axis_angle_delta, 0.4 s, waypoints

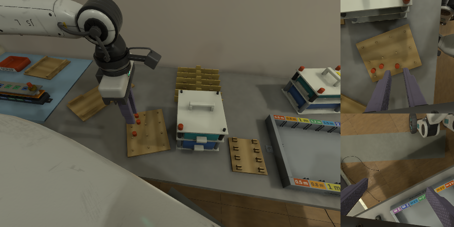R 329 -425 219, 0 0 -100, 30 95 0, 128. L 333 275 124, 0 0 -100, -88 -47 0, 27. Base. Head 29 52. Camera 136 37 495, 55 30 -78, 48 -88 0

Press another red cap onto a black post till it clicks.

right position: 0.0 0.0 -0.1; rotation: -0.86 0.50 -0.10 0.1
left position: -0.3 1.0 -6.0; rotation: 0.67 0.66 -0.34 0.2
base: 0.0 0.0 0.0
